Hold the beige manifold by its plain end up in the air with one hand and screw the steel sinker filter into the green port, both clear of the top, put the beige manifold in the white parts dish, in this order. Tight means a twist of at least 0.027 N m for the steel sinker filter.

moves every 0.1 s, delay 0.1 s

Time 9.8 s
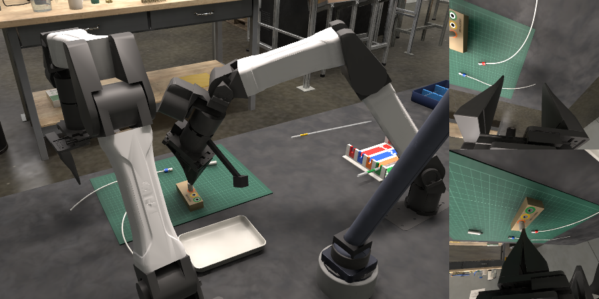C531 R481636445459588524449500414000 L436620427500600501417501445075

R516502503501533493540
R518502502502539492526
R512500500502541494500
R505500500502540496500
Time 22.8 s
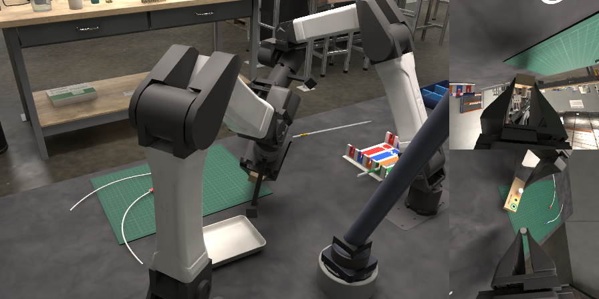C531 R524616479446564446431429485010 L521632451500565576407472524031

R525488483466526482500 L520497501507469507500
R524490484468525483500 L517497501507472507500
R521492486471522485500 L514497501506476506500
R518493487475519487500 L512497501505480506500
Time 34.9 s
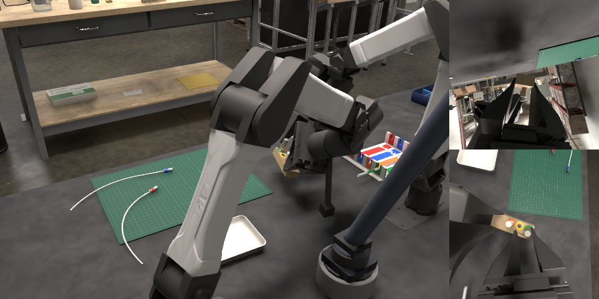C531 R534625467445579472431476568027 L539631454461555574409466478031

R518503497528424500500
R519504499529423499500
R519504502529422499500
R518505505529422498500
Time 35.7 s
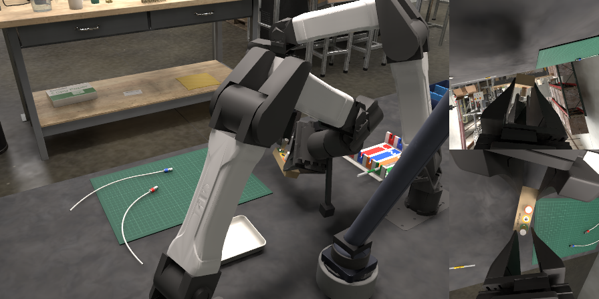C531 R534624468485595473431470434027 L539631454461555574409466478031

R504502504520451499500
R504502504514466499500
R503502505510478500500
hold
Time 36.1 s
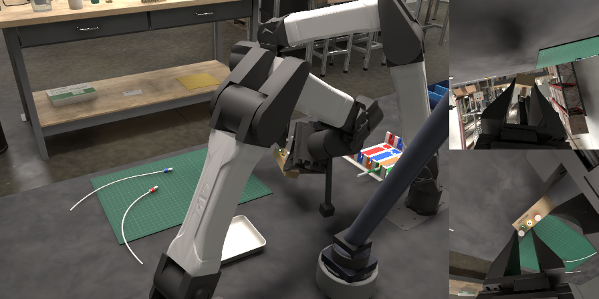C531 R534625467495599486471485405027 L539631454461555574409466478031

R500500505
hold
hold
R498498496497507500482
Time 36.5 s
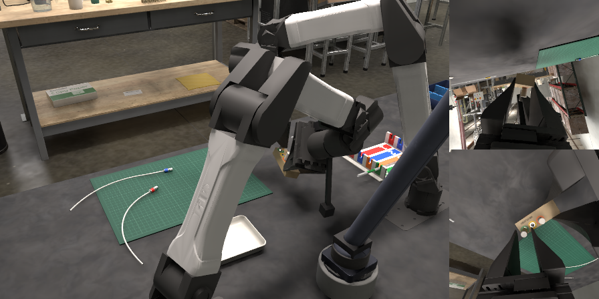C531 R535625468497600491484491402027 L539631454461555574409466478031

R497497489492517500500
R494496487485532499500
R490495487479546500500
R486494489474559501500
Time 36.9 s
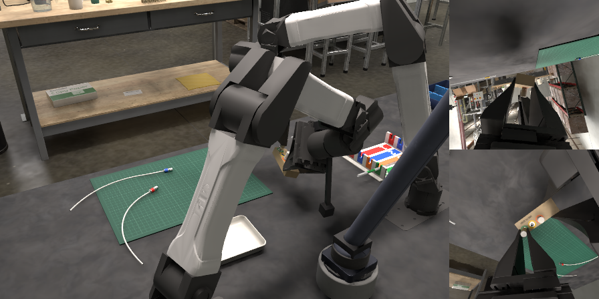C531 R535625468496599489476489404011 L538631454461555574409465478031

R482493493471568503497
R479492498469574503500
R478492502468576503500
R477491507468577503500
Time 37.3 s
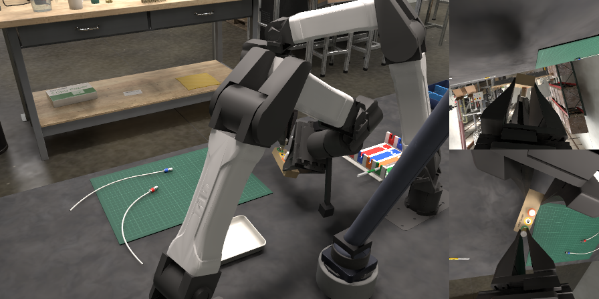C531 R534624467485595472429470437011 L538631454461555574409465478031

R477491511468578503500
R479491514468579502500
R481492516468579501500
R486493514469576500500
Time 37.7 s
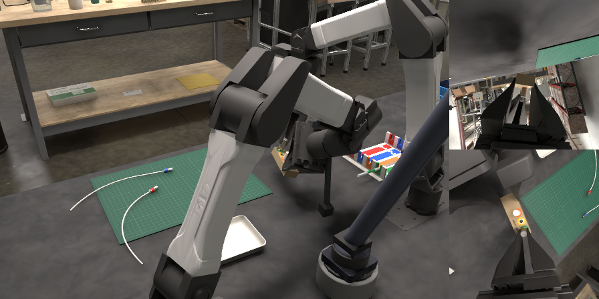C531 R533624468466587464407463499011 L538631454461555574409465478031

R492495510471570500500
R497498505476558500500
R500500501481545500500
R499500500486529500500
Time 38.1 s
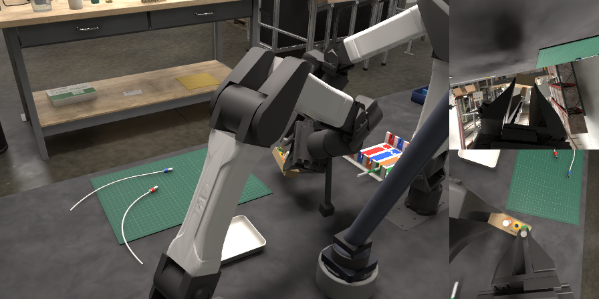C531 R533624468443578474434476571011 L538631454461555574409466477031

hold
hold
R503500493500496500516
R509502486504485500500
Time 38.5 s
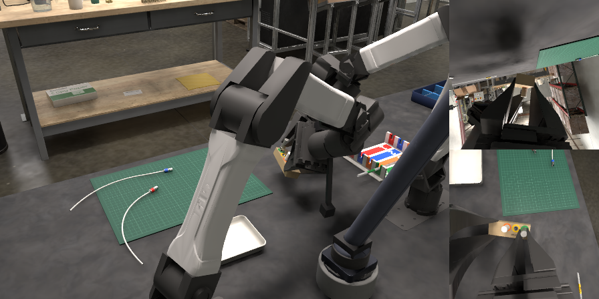C531 R534624468438576480453484587011 L539631454461555574409466478031

R513502483509470500500
R514502485514456501500
R513501490519443501500
R514501494523433501500
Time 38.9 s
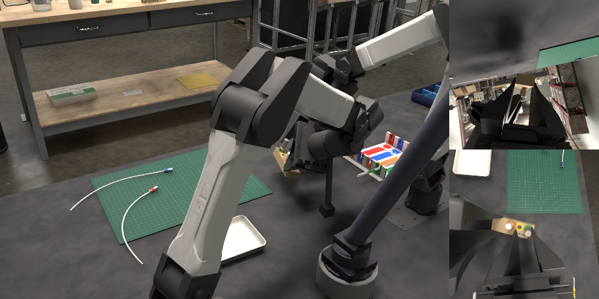C531 R535625467442578475439480577027 L539631454461555574409466478031

R516502496526428501500
R519504497528424500500
R520505499529423500500
R519505502529422499500
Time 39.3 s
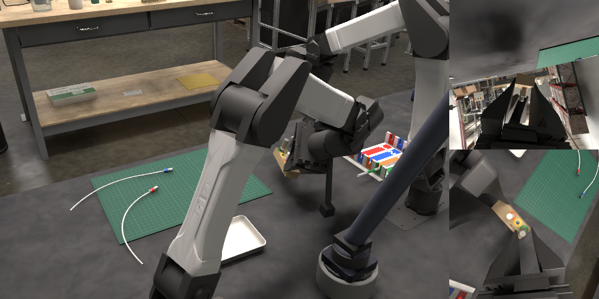C531 R534624468458584465409465523027 L539631454461555574409466478031

R518505506530422499500
R516505508530422498500
R513503508529424498500
R509501507528429498500
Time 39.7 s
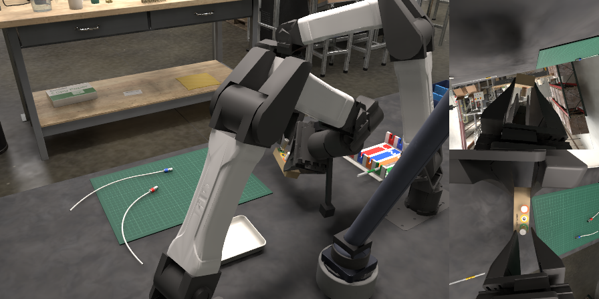C531 R534624468480593470421467449027 L539631454461555574409466478031

R506501505524439499500
R504501504520451499500
R503501504514466499500
R502500505510478500500
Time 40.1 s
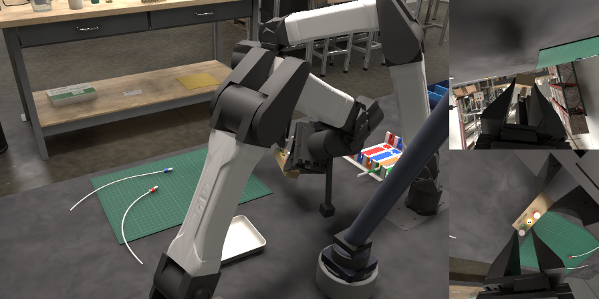C531 R534625468494599485467484407027 L539631454461555574409466478031

hold
hold
hold
hold
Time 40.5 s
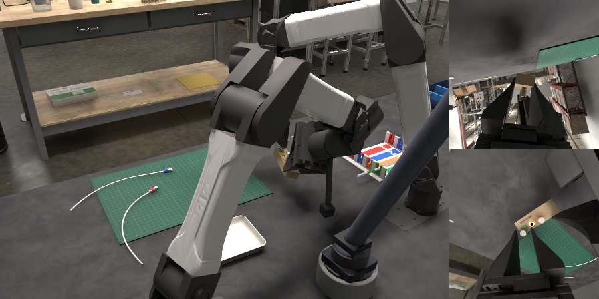C531 R535625468497600491483491402027 L539631454461555574409466478031

R499499495497507500482
R498499489492517500500
R495497487485532500500
R492495488480546500500
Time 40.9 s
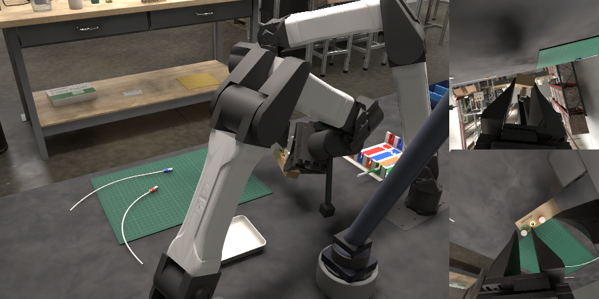C531 R535625468497599491481490402027 L539631454461555574409466478031

R487494492475559500500
R483493496472567501500
R481492498469574502500
R480492501467577502500
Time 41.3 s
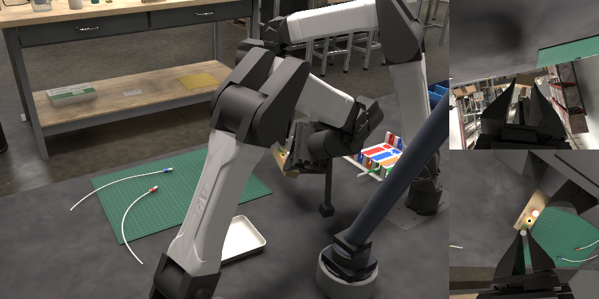C531 R534624468489597477441475423011 L538631454461555574409465478031

R480491505467578503500
R480491509467578502500
R481491513467579502500
R482492515467578502500
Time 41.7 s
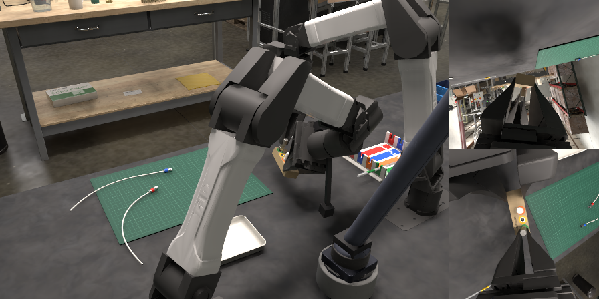C531 R533624468468588465408463490011 L538631454461555574409465478031

R487493512468576501500
R492495508470570500500
R496498504475558500500
R499500500480544500500
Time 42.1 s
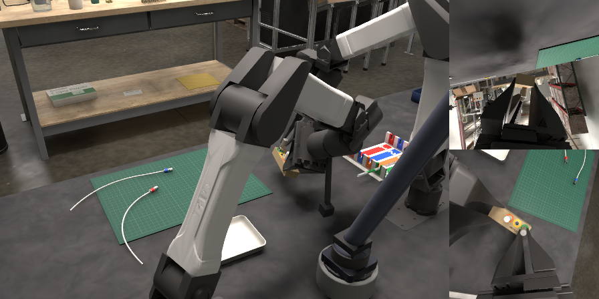C531 R534624469447579471425472560011 L538631454461555574409466478031

R498500500486529501500
hold
hold
hold
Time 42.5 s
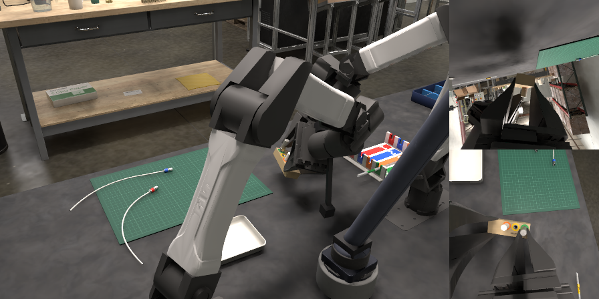C531 R534625468439576480451483585011 L539631453462555574409465478031

R504500492501494500516
R509501485504484500500
R513502482509469500500
R514501484514455501500
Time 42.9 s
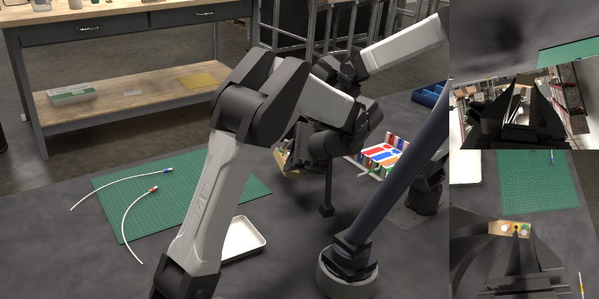C531 R534625468438576480452484586027 L538631453461555574409465478031

R514501489520443501500
R515501493523433501500
R516502496526427501500
R517504498528424500500
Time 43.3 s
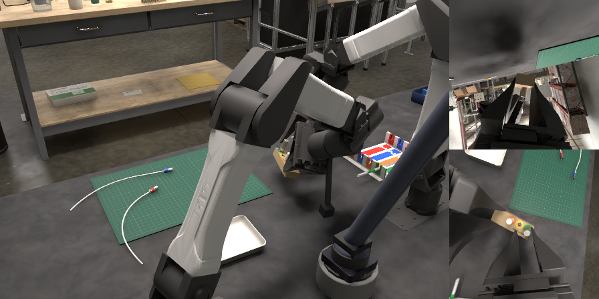C531 R534624467448580469422472556027 L538631453461555574409465478031

R519505499529422500500
R519505501529422499500
R518505504530421498500
R515504508530422498500
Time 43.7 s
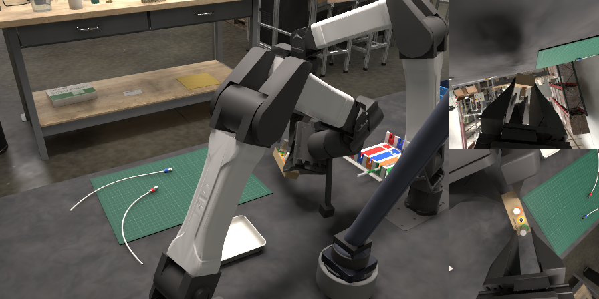C531 R534624468469589465408463485027 L538631453461555574409465478031

R513502508529425498500
R509500507528429499500
R507500505524439499500
R504502504520451499500
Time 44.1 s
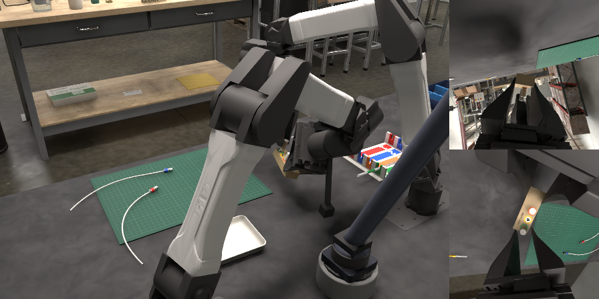C531 R534625468489597477443475422027 L538631453461555574409465478031

R503501505515465499500
R503501506510478500500
hold
hold
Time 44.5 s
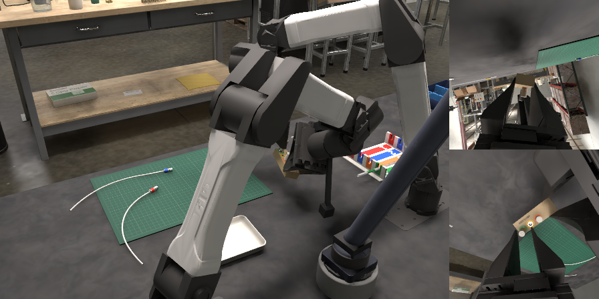C531 R535625467496599489479489403027 L538631453461555574409465478031

R499500504
hold
R499499501501500501482
R498499496497507500500
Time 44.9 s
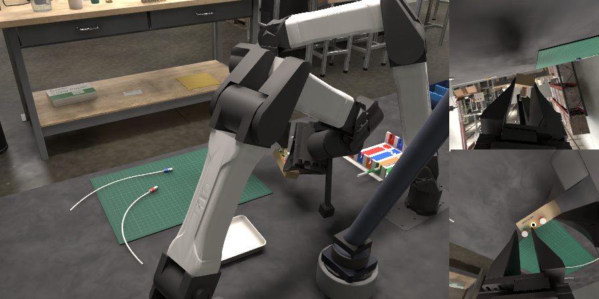C531 R535625468497600492484491402027 L538631453461555574409465478031

R496498490492517500500
R493496487486532500500
R491495487479546499500
R488494492475558500500
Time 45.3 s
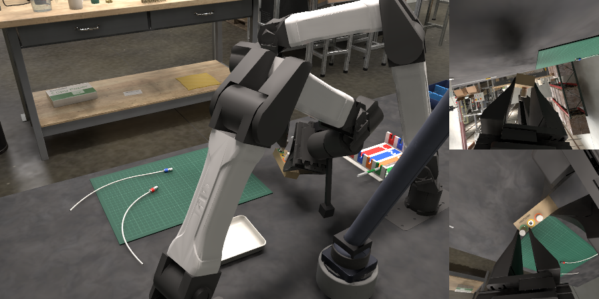C531 R535625468495599488475488404018 L538631453461555574409465478031

R484493495471568502500
R481492499469573502500
R480492502468576502497
R479491506468577502500
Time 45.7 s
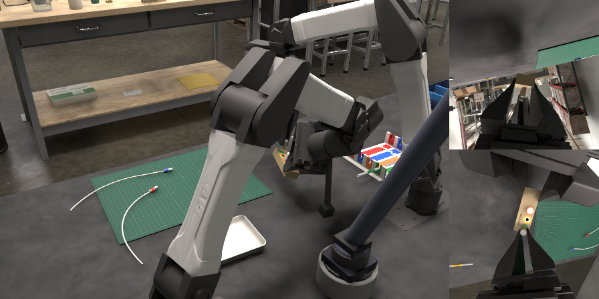C531 R534625468485595472428470437011 L538631453461555574409465478031

R479491510468578502500
R480491513468579502500
R482492515468579502500
R487494513469576501500
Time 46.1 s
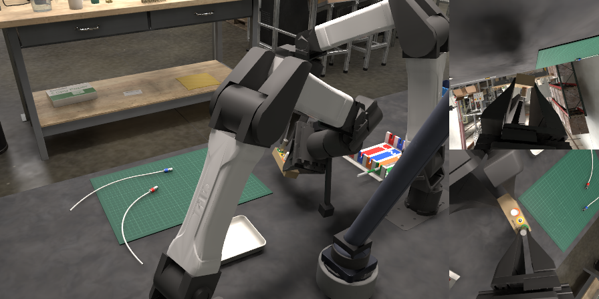C531 R533624468460584465408464519011 L538631454461555574409465478031

R492496510470570501500
R496498505475557500500
R499500501481543500500
R498499501487528500500
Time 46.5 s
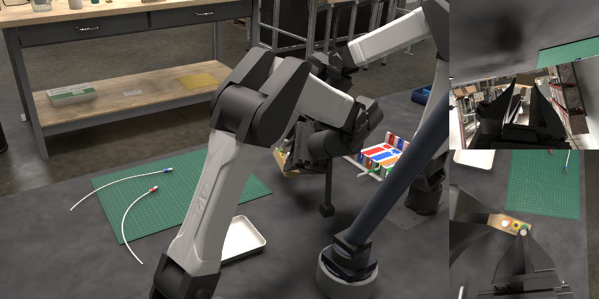C531 R534625468442577475439478576011 L539631454461555574409466478031

hold
R497498502
R497498502498505501500
hold
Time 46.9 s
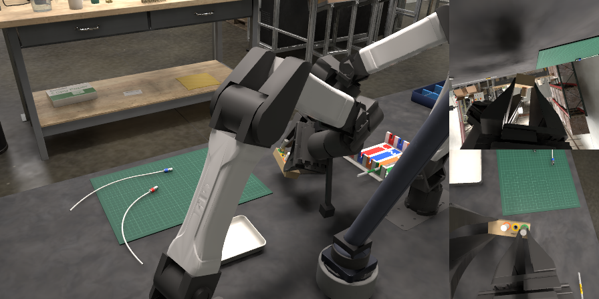C531 R534625468438576480453485587011 L538631454461555574409465478031

hold
R504501493502493500516
R509503486504483500500
R513503483510469500500
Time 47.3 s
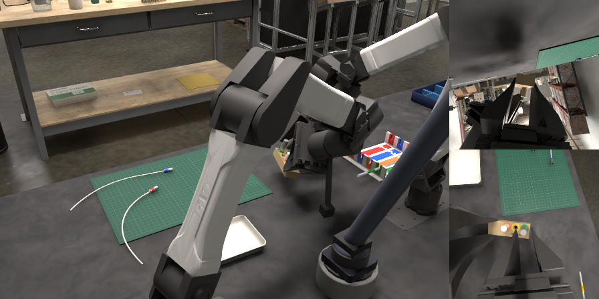C531 R534625468438576480453485587027 L538631454461555574409465478031

R515502484514455501500
R514501489520443502500
R515501492523433501500
R515502494526427501500
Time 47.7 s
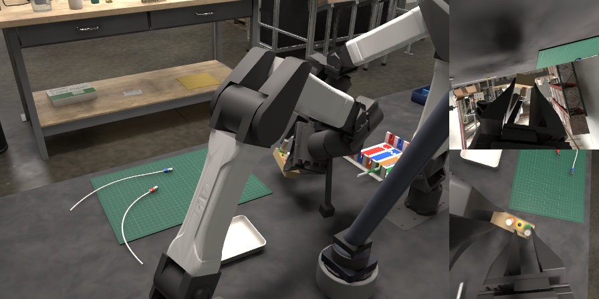C531 R535625467445579472431476568027 L538631454461555574409465478031

R517503497528424500500
R518504499529422500500
R519505502529422499500
R518505505529422498500
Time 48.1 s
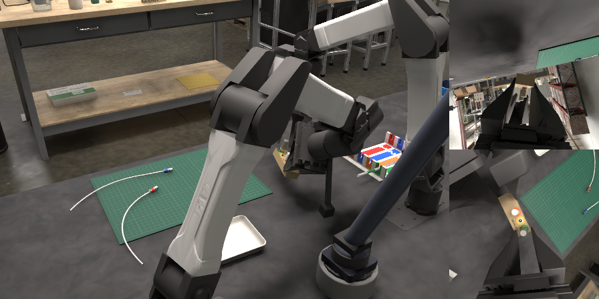C531 R534624468464586464407463504027 L538631454461555574409465478031

R516504508530423498500
R512502508529425498500
R509500507528429499500
R506501505524439499500
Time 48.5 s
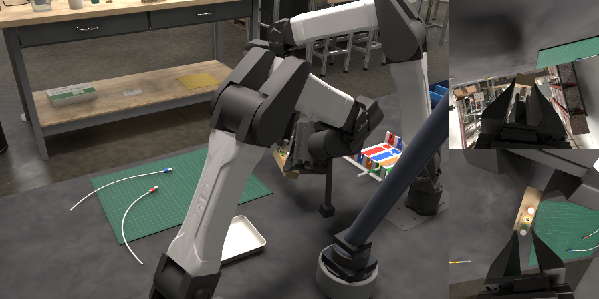C531 R534625468487596475437473427027 L538631454461555574409465478031

R504502503520451499500
R503501504514466499500
R503501504510478500500
hold
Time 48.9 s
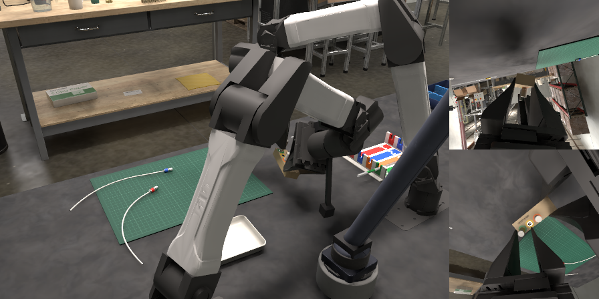C531 R535625467496599489478488403027 L538631454461555574409465478031

R501500505
hold
hold
R498499496497507500482
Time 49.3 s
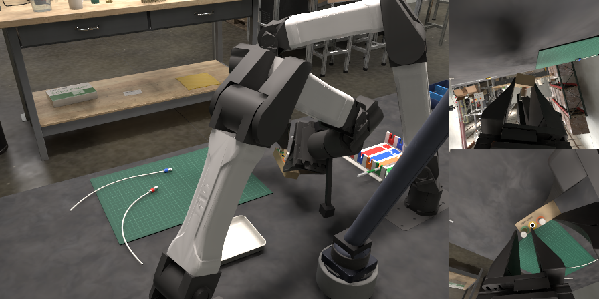C531 R535626468497600491484491402027 L538631454461555574409465478031

R497498490492517500500
R494496488485532500500
R491495488479547500500
R486494491474559501500
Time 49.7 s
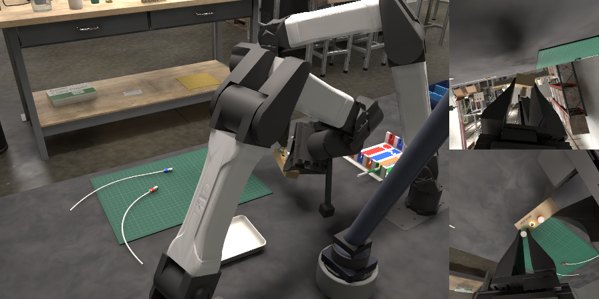C531 R535625468496599487471486405011 L538631454461555574409465478031

R482493495472568502497
R480493499470573503500
R479493503469576503500
R478492508469577503500
